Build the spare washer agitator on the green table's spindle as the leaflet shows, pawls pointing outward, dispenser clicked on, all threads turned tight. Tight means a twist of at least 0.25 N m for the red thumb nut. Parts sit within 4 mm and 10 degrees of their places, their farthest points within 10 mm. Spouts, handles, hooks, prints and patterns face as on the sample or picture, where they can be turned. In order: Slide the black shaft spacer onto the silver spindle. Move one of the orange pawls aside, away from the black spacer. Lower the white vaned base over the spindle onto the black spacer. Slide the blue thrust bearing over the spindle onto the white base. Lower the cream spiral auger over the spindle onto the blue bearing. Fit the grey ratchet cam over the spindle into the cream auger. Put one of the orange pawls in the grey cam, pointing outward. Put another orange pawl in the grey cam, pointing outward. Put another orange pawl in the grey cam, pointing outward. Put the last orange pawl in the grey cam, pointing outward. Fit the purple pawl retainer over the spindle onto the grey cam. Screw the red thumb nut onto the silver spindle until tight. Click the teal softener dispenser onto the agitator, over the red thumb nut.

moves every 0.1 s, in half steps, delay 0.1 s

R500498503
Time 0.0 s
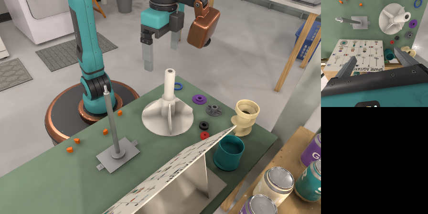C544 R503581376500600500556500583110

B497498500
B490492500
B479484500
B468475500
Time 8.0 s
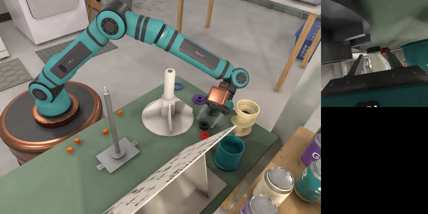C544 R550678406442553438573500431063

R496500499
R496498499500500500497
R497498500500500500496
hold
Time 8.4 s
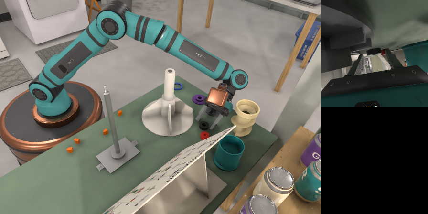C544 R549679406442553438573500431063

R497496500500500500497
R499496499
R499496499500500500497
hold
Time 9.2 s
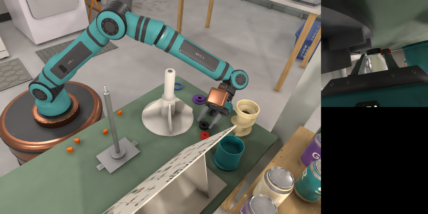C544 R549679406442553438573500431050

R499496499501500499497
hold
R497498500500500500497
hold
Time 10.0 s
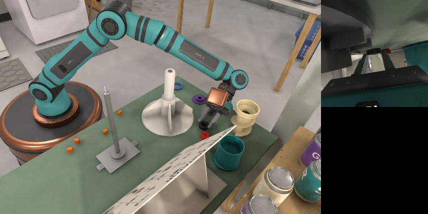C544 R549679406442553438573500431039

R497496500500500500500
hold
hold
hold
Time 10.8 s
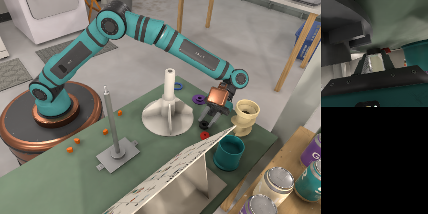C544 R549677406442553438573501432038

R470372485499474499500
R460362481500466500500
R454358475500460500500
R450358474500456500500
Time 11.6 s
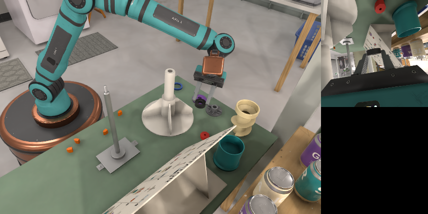C544 R539639400466553422592500460038

R446360475499452499500
R443362475500452497500
R439368474500450497500
R432374473500450500500
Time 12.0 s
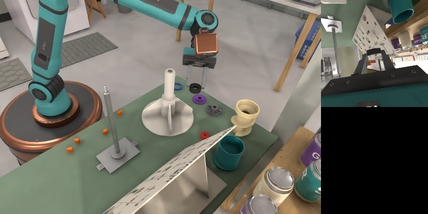C544 R531618396487553416599501485038

R423386470500448500500
R413396466500448500500
R402408463499448499500
R393420460499450499500
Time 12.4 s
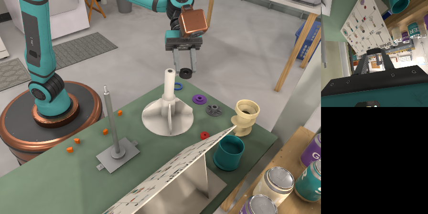C544 R521601392509553416599501512038

R383438459499450499500
R378452456501452499500
R371470455501454499500
R368484455501458499500
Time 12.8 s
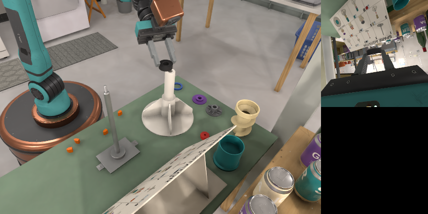C544 R504590385531553421593501537038

R365498455499462499500
R366508457499466499500
R374514458499470499500
R386516462499474499500
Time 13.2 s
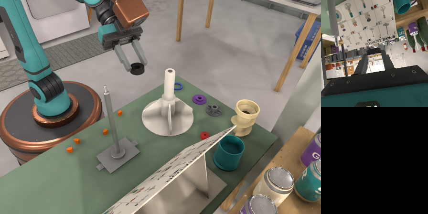C544 R484589378548553430583500556038

R408514469500480500500
R430510477499484501500
R453506485
R469504492499494501500
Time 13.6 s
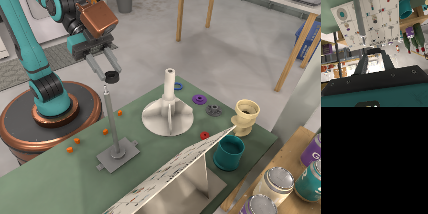C544 R469592372556553436575500566038

R483502497500496500500
hold
hold
hold
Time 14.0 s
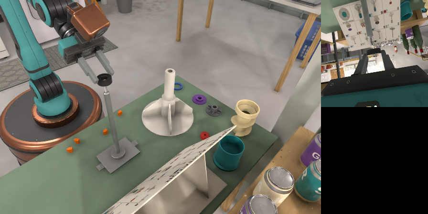C544 R465593371558553438573500568038

R499496501
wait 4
R499498504
hold
hold
hold
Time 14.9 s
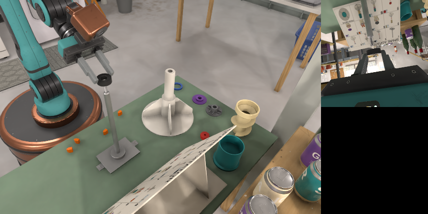C544 R465593371558553438573500569038

R499498501
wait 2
R500512500
R500526497
R500540497
R499546499
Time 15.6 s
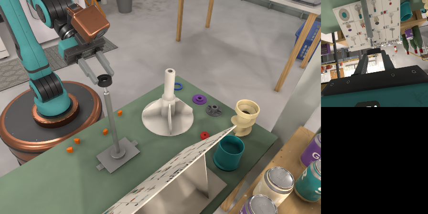C544 R465594371558553438573500569038

R499544501
R499538501
R499534501496500496500
R499534501491500492500
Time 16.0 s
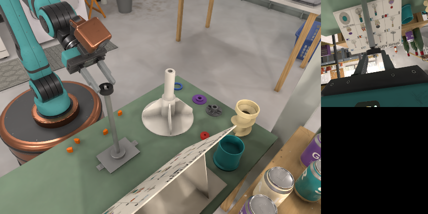C544 R466601370558553438573500569038

R497544503481500482500
R500556500474500478500
R499572501479500482496
R497588503489500489508
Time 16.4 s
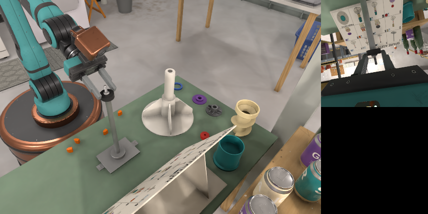C544 R465607371561544435573500569039

R497604503499500499500
R499616501504500504500
R499622501
R499626501
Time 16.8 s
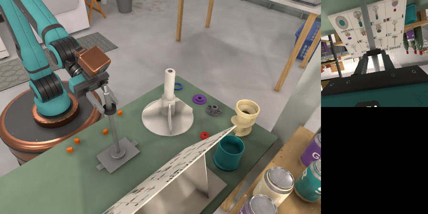C544 R465622371563539433573500569039

R497628503
R497628500
R497626500
R497626500
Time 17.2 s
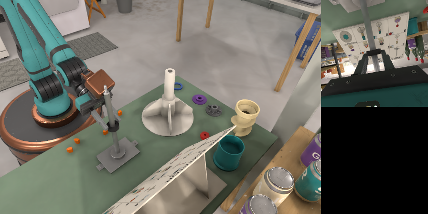C544 R466642371563541434573500569039

R497622503
R497612503
R497592503
R499568501
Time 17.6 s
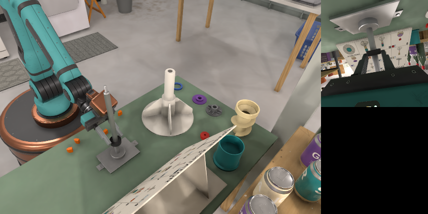C544 R465661370563541434573500569039

R499548501
R499532501
R499524501
R499520501
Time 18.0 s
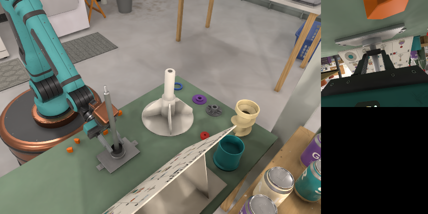C544 R465670370563541434573500569039

hold
hold
R499500501
hold
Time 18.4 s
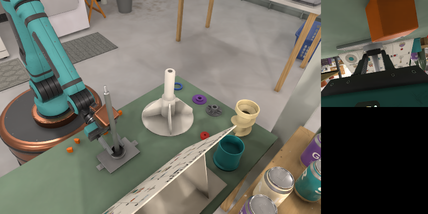C544 R465673370563541434573500569039

hold
R499498501500500500514
hold
hold
hold
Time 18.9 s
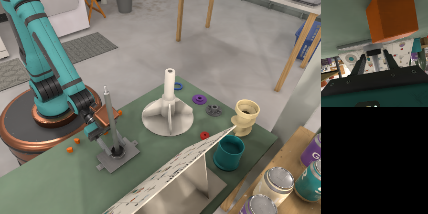C544 R465673371563541434573500569052

R492494509
R482490521
R465482539501500501500
R448474556503500503500
R444470560509500508500
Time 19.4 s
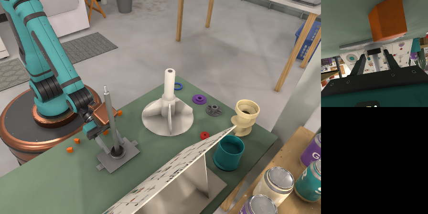C544 R463673373563541434573500569052

R450470554519500518500
R464472543529500525497
R474478530534500531500
R476482530536498535497
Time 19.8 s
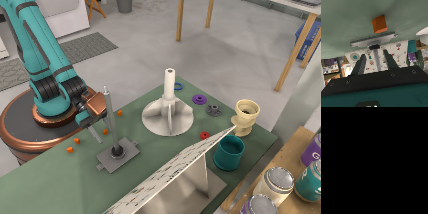C544 R456669381560550437573500569049

R472484540536492535500
R464486560533484532497
R456488577530478529500
R454492584524474524497
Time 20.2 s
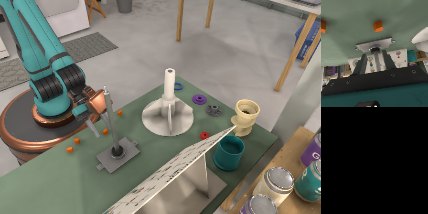C544 R451666386550570449571501570043

R457496576517476517500
R465498558511482511497
R475500543507488507500
R485498527504492504500
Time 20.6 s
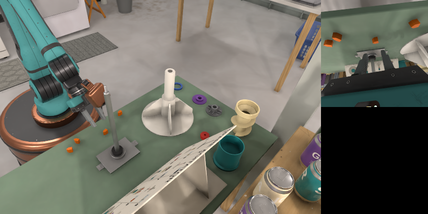C544 R445666398547580463561500579037

hold
R496498507501498501500
hold
hold
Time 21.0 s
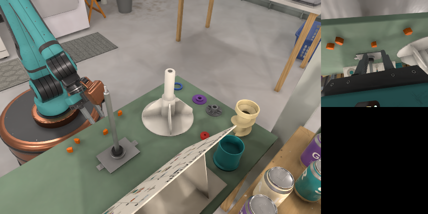C544 R443666401547582466559500581037

hold
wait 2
R507514493
R515532487
R525550480
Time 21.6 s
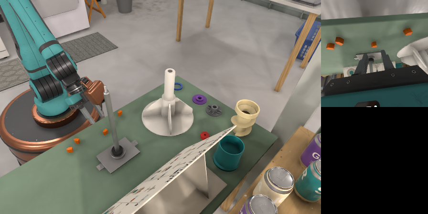C544 R443666401547582466559500581037

R529558478
R525550483
R520540486
R514528491
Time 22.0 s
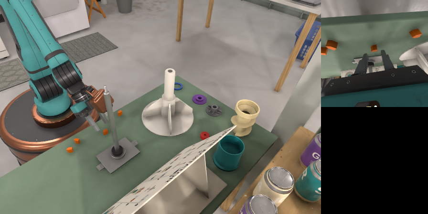C544 R447674398546582466559500581037

R510520493
R507512496
hold
hold
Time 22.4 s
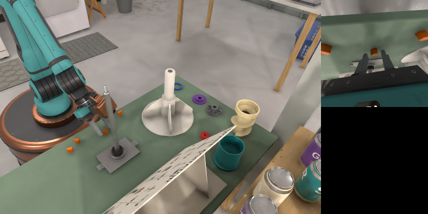C544 R449678396546582466559500581037

hold
R499498501500500500497
R499498501500500500496
R499498501500500500497
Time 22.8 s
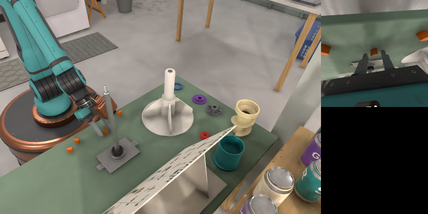C544 R450679396547582466559500581035

hold
R499496501500500500497
hold
R499496501500500500497
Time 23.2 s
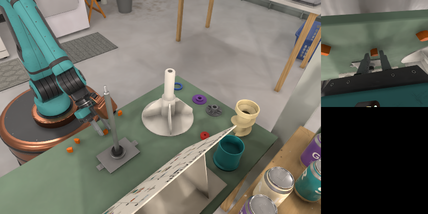C544 R450679396546582466559500581029

hold
R500498500500500500497
hold
R500498500500500500497
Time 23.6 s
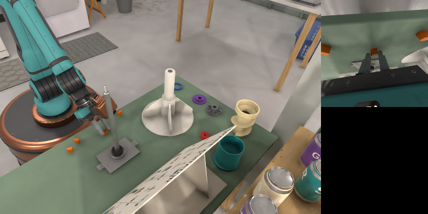C544 R450678396546582467559500581023

R499498501
R499498501500500500497
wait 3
R499480501
R497460500500502500500
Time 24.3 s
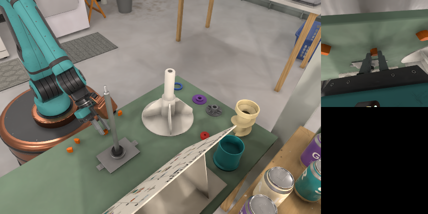C544 R450678396546582467559500581020

R493444490500514500500
R487442479500528500500
R481452471500542500500
R478464465499548499500
